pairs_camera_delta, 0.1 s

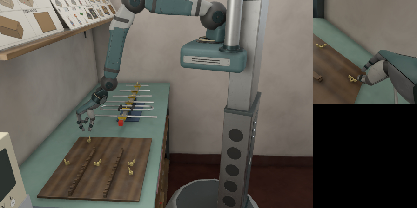R -319 111 1186, 2 97 23, -100 0 6, 5, tips 16 32 124, 16 61 125, 7 43 75. Base. Camera 623, -3 -92 -39

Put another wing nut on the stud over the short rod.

position x=+5 y=+13 z=+4 rotation rx=+0.1 ry=+0.2 rz=+0.1 grip=+1 thumb thumb_x=+0 thumb_y=-1 thumb_z=+0 index index_x=+0 index_y=+0 index_z=+0 middle middle_x=+0 middle_y=+0 middle_z=-1 | base forward=+0 left=+0 turn_left=+0.0
